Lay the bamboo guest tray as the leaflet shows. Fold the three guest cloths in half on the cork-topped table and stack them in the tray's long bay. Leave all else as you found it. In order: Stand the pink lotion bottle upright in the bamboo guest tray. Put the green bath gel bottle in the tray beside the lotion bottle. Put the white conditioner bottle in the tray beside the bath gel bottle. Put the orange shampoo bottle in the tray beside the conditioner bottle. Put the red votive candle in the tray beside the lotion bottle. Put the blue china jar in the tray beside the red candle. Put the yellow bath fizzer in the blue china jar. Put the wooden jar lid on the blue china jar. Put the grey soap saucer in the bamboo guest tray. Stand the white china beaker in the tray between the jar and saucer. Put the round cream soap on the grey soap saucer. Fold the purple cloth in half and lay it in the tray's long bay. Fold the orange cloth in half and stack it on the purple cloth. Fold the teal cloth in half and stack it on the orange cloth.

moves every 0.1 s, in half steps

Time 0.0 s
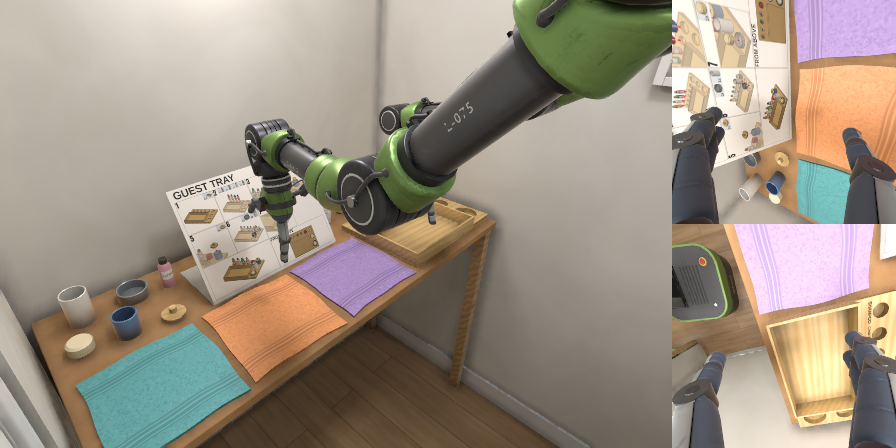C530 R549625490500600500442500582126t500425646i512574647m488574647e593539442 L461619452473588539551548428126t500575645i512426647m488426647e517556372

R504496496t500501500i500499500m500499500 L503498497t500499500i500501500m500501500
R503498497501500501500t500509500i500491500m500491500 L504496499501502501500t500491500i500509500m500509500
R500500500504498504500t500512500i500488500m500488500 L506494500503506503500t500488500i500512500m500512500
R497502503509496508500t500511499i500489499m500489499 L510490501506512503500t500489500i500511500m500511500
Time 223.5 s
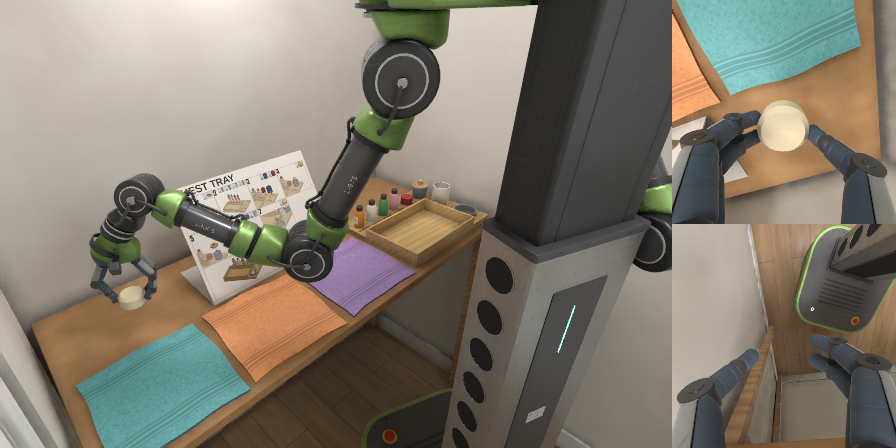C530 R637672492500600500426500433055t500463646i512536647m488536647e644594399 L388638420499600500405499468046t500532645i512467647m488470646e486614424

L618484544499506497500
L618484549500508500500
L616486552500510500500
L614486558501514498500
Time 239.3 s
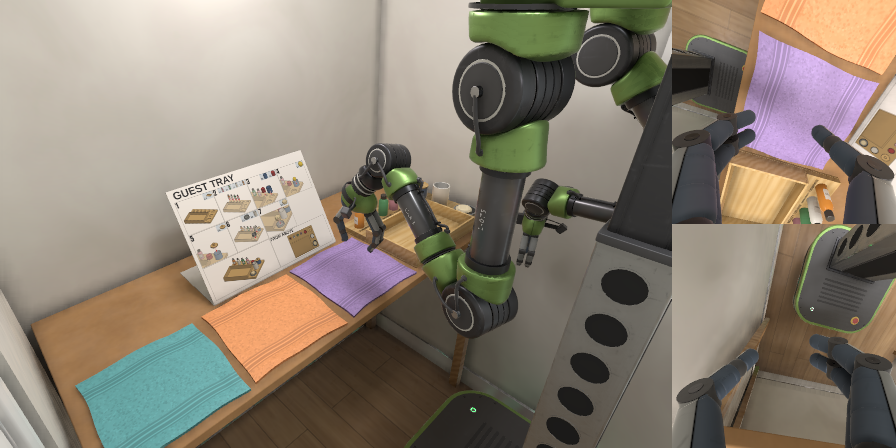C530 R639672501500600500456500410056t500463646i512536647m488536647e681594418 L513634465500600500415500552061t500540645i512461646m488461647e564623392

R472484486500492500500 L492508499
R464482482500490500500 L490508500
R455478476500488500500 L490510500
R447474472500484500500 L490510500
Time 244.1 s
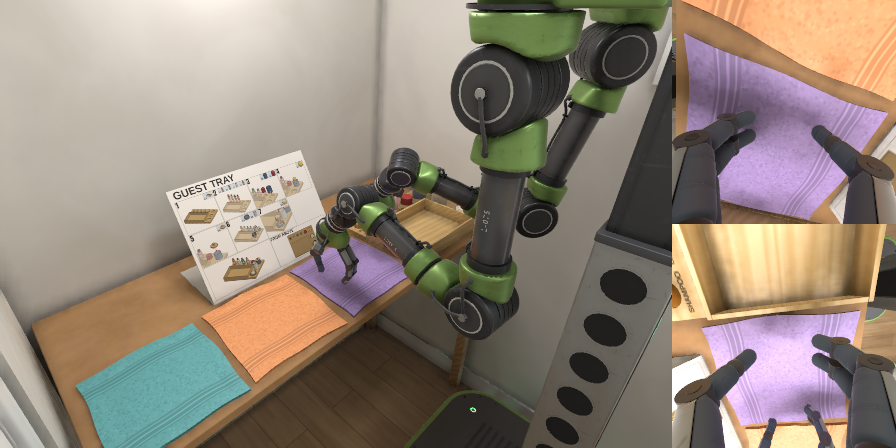C530 R528650494500600499568499427060t500461646i512538647m488538647e622621474 L497659465501600500415501553061t500540645i512461647m488461647e565623391

R484552492 L503510500
R492546496 L503508500
R498540497 L502508499
R502532499 L502506499
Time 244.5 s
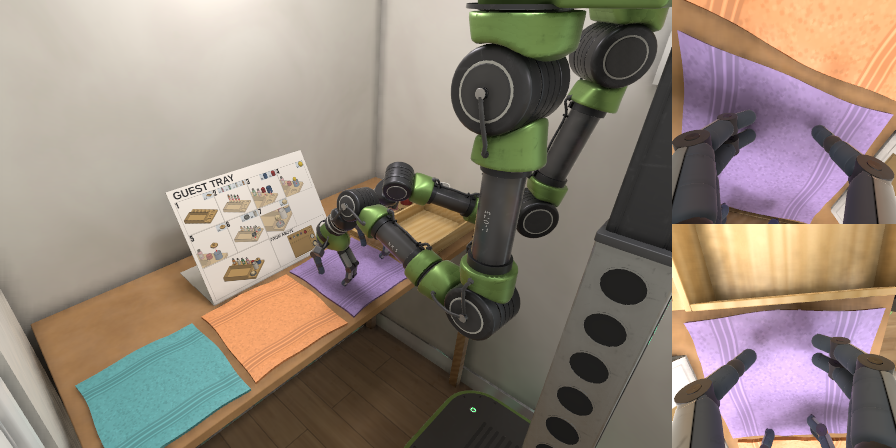C530 R525658493500600500570500429060t500461646i512538647m488538647e622621474 L497661465501600500415501553061t500540645i512461647m488461647e565623391

R502526499 L502506499
R503516500
hold
hold
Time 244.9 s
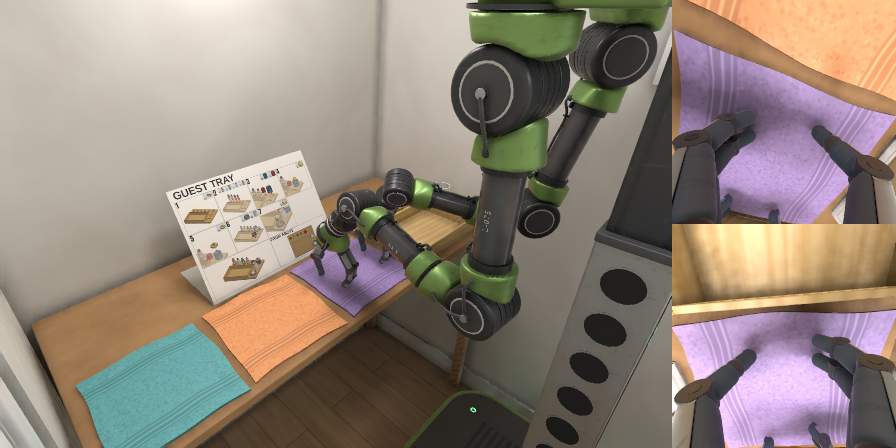C530 R525662493500600500570500429060t500461646i512538647m488538647e623621474 L497661465501600500415501553061t500540645i512461647m488461647e565623391

hold
hold
R502498499
hold
R503496498 L503496500
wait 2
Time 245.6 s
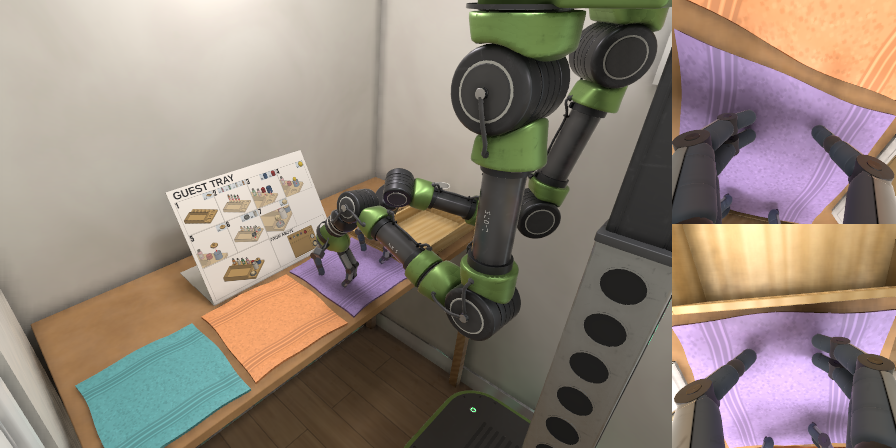C530 R526661492500600500570500429060t500461646i512538647m488538647e623621474 L497661465501600500415501553061t500540645i512461647m488461647e565623391

L503498500
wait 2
R501504502499502498500 L503504500
R500512503 L503512498498502501500
R500516503498502497500 L503516498
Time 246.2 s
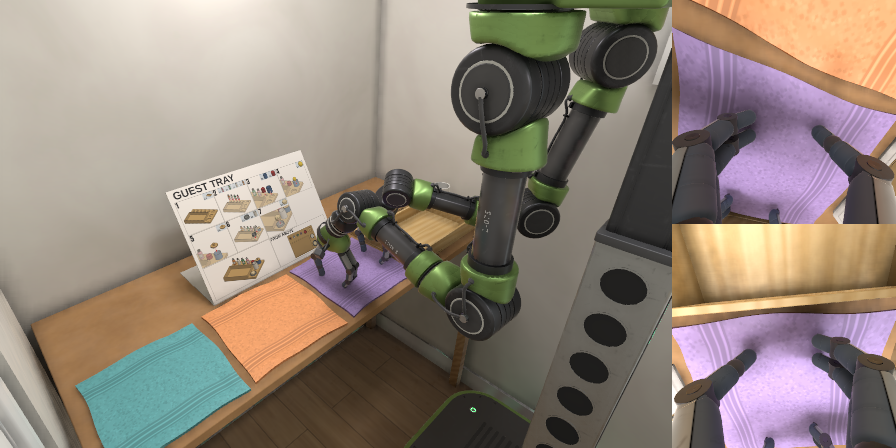C530 R526662493501600499570499428060t500461646i512538647m488538647e622621474 L497662466500600500415501553061t500540645i512461647m488461647e565623391

R501514502 L503514498
R500510500 L503510498
R502508499 L502508499
R502508499 L502508499
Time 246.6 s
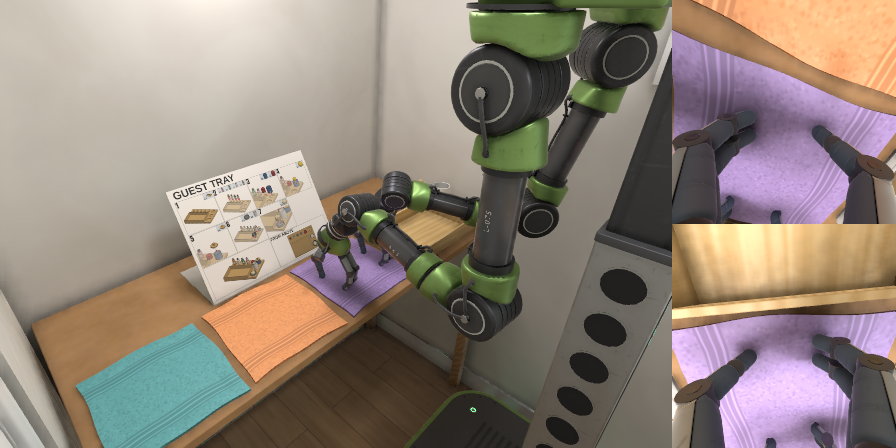C530 R525664493501600499569498428060t500461646i512538647m488538647e622621474 L497664465500600499415500553061t500540645i512462646m488462646e566623390

L502508499
R502504499
Lt500499500
L502506499499500498500
R502506499
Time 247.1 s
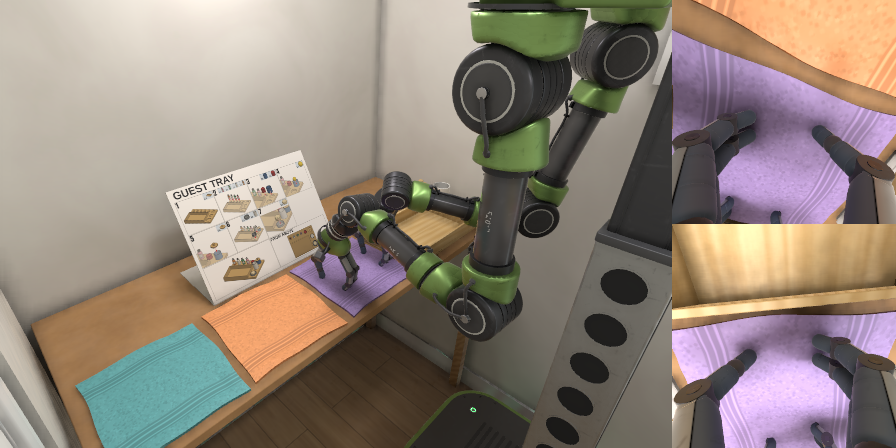C530 R525664493501600499569498428060t500461645i512538646m488538646e622621474 L497664465500600499415501553061t500540645i512462646m488462646e566623390

L502504499
hold
Lm500500501
Li500500501
Rt500499500
hold
Rt500504500i500496500m500496500 Lt500495500i500504500m500504500
R502504499t500505500i500495500m500495500 Li500505500m500505500
hold
Rt500500501i500495500 Lt500499500i500505500m500505500
Ri500495500m500495500 Li500505500
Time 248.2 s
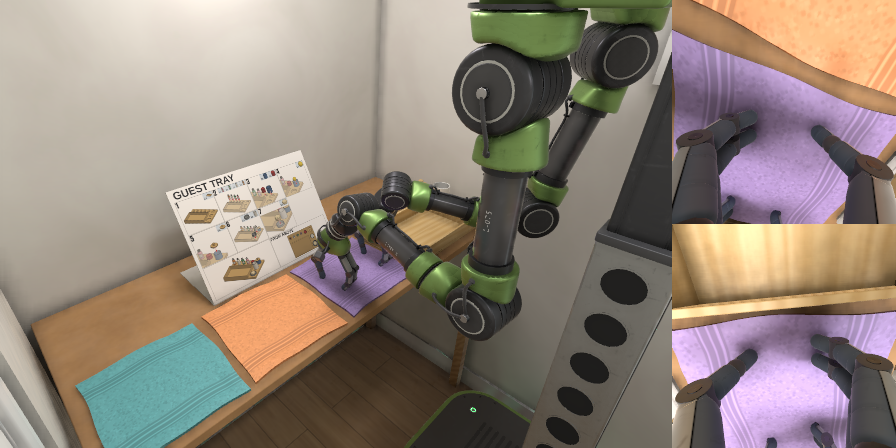C530 R525664493501600499569498428058t500462646i512537647m488537647e622621474 L497664465501600499415501553059t500539645i512463647m488462647e565623391

Ri500495500 Lt500501500m500505500
Ri500495500m500501500 Li500505500m500505500
Rt500500499i500495500m500501500 Li500506499
Ri500495500 L500504500m500505499
Ri500495500 Lm500501499
Li500505500
Li500505500
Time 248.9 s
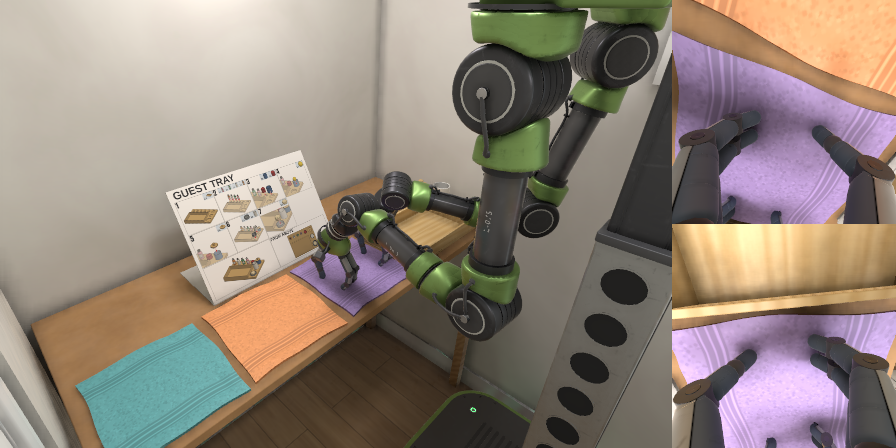C530 R525664493501600498569498428057t500461645i512534647m488536646e622621474 L498664465501600499415501553057t500540645i512467647m488464646e566623391

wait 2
L500506500
Rt500505500i500495499m500496500 Li500505499
Rt500516497i500487497m500488498 L500504500t500499500i500501499
R502506499t500526494i500480495m500480496 Lt500489498i500509498m500508499
Rt500527492i500478494m500478495 Lt500478495i500517496m500516497
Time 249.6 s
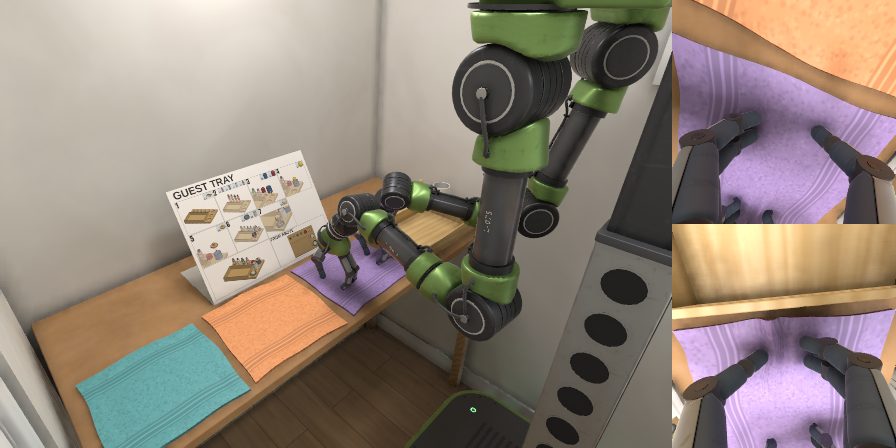C530 R525665493502600498569498428027t500479642i512521644m488525644e622621474 L497664465501600499415501553051t500536645i512470646m488466646e566623391

Rt500521493i500481495m500480495 Lt500471493i500522495m500522496
R503502500t500514495i500484496m500483496 L502504499t500476493i500521495m500521496
R503502500t500510498i500487498m500487498 Lt500483494i500518495m500518496
R503502500t500510498m500489498 L502502499t500488497i500515497m500514497
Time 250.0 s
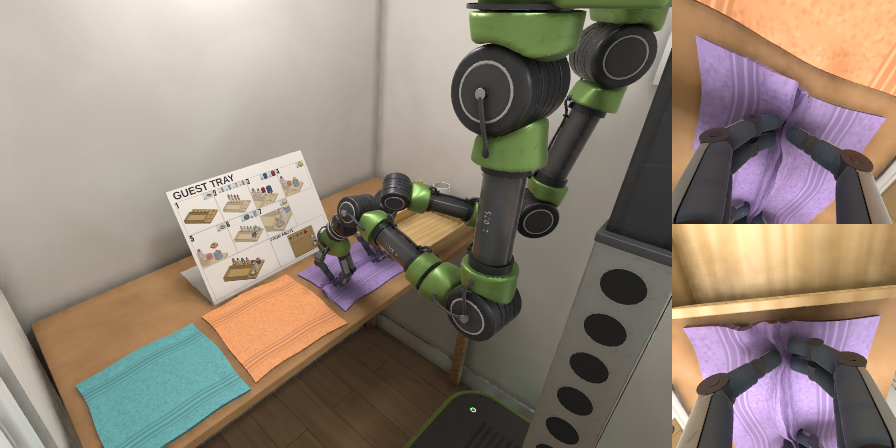C530 R525665493501600498569498428004t500490639i512511643m488512643e622621474 L497665465501600499415501553005t500510638i512490642m488487642e566623391

R503504500t500512496i500487496m500488497 L502502499t500490498i500513497m500512497
Rt500513495i500486495m500487496 L500504500t500490497i500513496m500512497
Rt500514494i500485495m500487495 Lt500488496i500514495m500513496
Rm500486495 L500506500t500488495i500514495m500513495
Rt500515493i500485494 Lt500487495i500515495m500514495
L500506500t500487494i500515494
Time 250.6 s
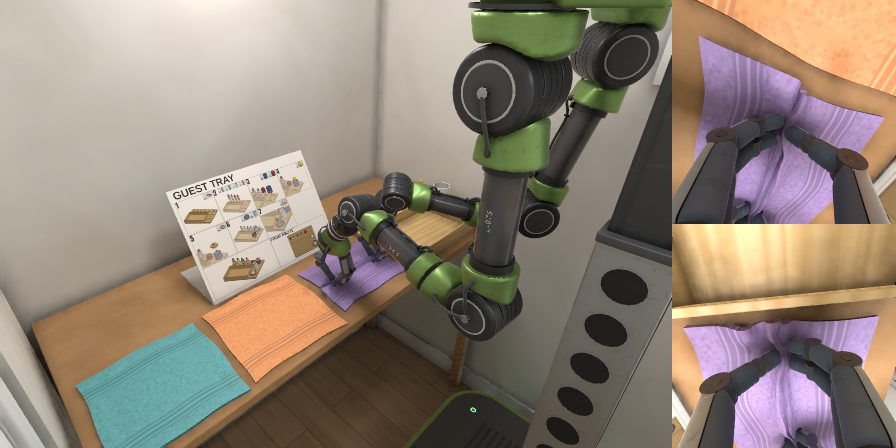C530 R526665493501600499569498428003t500490641i512510644m488511644e622621474 L498665465501600499415501553002t500509641i512491644m488488644e566623391

Ri500484494m500486494 L500504500t500486494m500515495
R501506502 Li500516493m500515494
hold
Rt500516493 Lt500485493
Lm500516494
R501504502m500485494 Li500516493
Ri500484493
R501506502t500516492 Li500517493m500516493
L498504501
Lt500484492
hold
hold
R501504502
hold
R501506502
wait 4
L500504500
hold
hold
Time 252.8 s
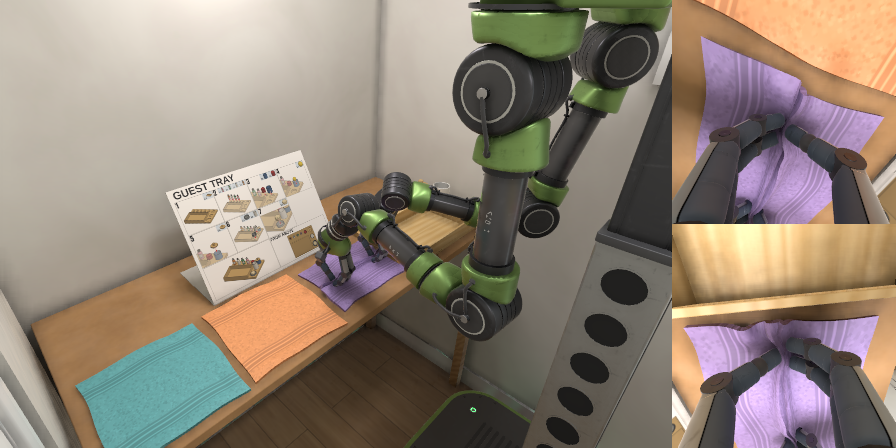C530 R525664493501600499569498428003t500490641i512510645m488511645e622621474 L498664465501600499415501553002t500509641i512492645m488489645e566623391

R501504502
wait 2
R501500502 L498500501
R501492502 L498492501
R501486502501500502500 L498486501503500500500
R501478502i500483493 L498478501i500517492
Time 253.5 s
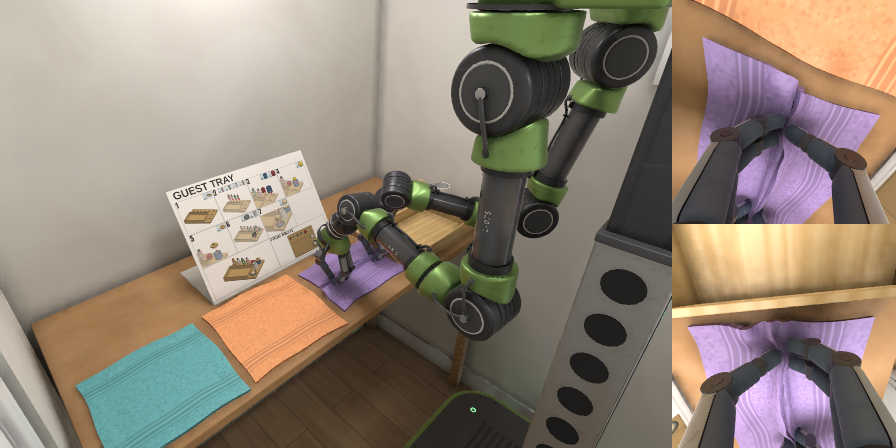C530 R525663493501600499569498428003t500490642i512510645m488511645e622621474 L497663466501600499415501553001t500509641i512493645m488489645e565623391

R503472500t500517492 L500472500m500516493
R504466499 L502466499501498502500
R503462500501500502500i500483492m500485493 L500462500
R501458502m500484493 L500460500
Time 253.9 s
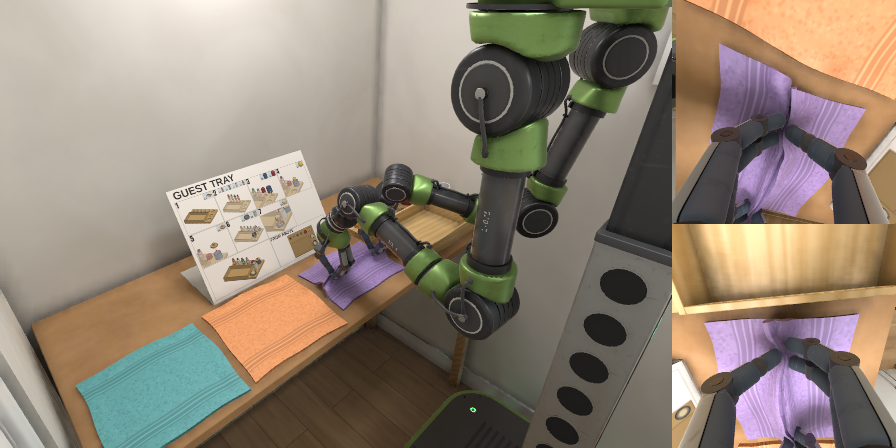C530 R525658493500600499569499428003t500490642i512509645m488511645e621621474 L497658466500600500415500553001t500510641i512493645m488489645e565623391

R498458504 L497456502
R496456505 L496456505500498500500
R493456508501500502500t500518491 L493456508
R493456510 L490456510
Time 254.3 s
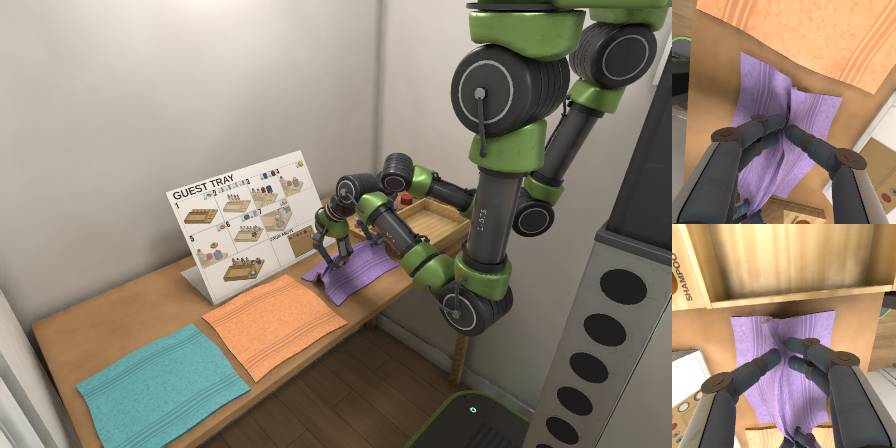C530 R524651494500600500569500428003t500490642i512509645m488511645e619620474 L496651467500600500415500552001t500510641i512493645m488489645e563623394

R490458513 L487458512
R489460516 L486460515501500502500
R486460518 L483462518
R484462519 L483464518
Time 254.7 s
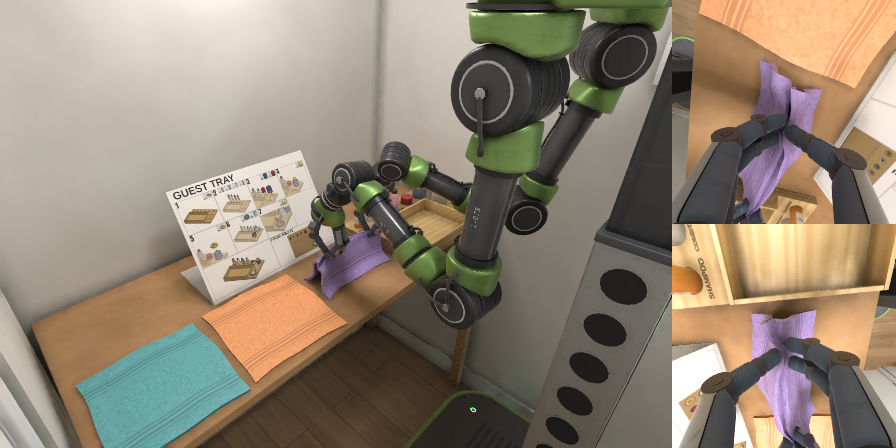C530 R522644496500600500569500428003t500490642i512509645m488511645e615619475 L494644469500600501415500552001t500510641i512493645m488489645e560623398

R483464520 L482464519
R484468519 L483466518
R486470518 L485470516
R486472515 L488472514
